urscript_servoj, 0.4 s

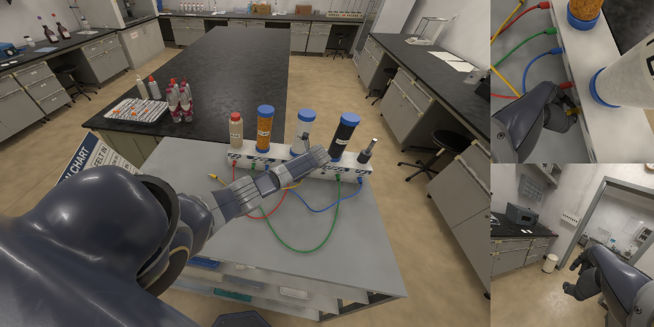R joints 80 15 -49 124 -62 -108 64, 195 -541 261, -11 -53 -84, -56 -66 50, 15, tips 15 26 124, 15 69 126, 7 43 74, -10 40 66, -22 39 59. L joints 4 55 -36 35 6 -74 158, 701 210 49, 68 -15 -72, 42 -72 55, 0, tips 12 -39 122, 15 -62 126, 7 -45 63, -10 -44 56, -22 -42 51. Torso joints 750. Base. Head 39 46. Camera 91 50 693, 54 44 -72, 63 -78 0
servoj([1.4013, 0.2581, -0.8572, 2.1631, -1.0811, -1.8922, 1.1233]) # right
rq_move(214) # right
set_thumb([0.015, 0.026, 0.124]) # right
set_index([0.015, 0.069, 0.126]) # right
set_middle([0.007, 0.043, 0.074]) # right
set_ring([-0.010, 0.040, 0.066]) # right
set_little([-0.022, 0.039, 0.059]) # right
servoj([0.0759, 0.9553, -0.6351, 0.6100, 0.1005, -1.2869, 2.7619]) # left
rq_move(255) # left
set_thumb([0.012, -0.039, 0.122]) # left
set_index([0.015, -0.062, 0.126]) # left
set_middle([0.007, -0.045, 0.063]) # left
set_ring([-0.010, -0.044, 0.056]) # left
set_little([-0.022, -0.042, 0.051]) # left
set_torso([0.750])
set_base([0.000, 0.000, 0.0000])
set_head([0.6787, 0.8025])

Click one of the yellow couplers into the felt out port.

servoj([1.3992, 0.2600, -0.8576, 2.1600, -1.0811, -1.8939, 1.1252]) # right
rq_move(213) # right
set_thumb([0.015, 0.025, 0.125]) # right
set_little([-0.021, 0.039, 0.060]) # right
servoj([0.0804, 0.9504, -0.6363, 0.6233, 0.0926, -1.2699, 2.7619]) # left
set_thumb([0.012, -0.038, 0.122]) # left
set_index([0.015, -0.063, 0.126]) # left
set_middle([0.007, -0.044, 0.063]) # left
set_ring([-0.011, -0.044, 0.055]) # left
set_little([-0.021, -0.042, 0.051]) # left
set_base([0.000, 0.000, -0.0002])
